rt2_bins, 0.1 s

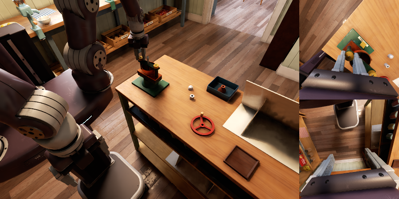R 285 -9 265, 0 0 -100, 0 100 0, 94. L -45 522 174, 0 0 -100, 86 51 0, 27. Base. Camera 535 -3 693, -48 46 -75, 75 66 -7

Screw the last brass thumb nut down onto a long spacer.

0 128 128 128 128 128 128 0 128 128 128 128 128 172 142 128 128 128
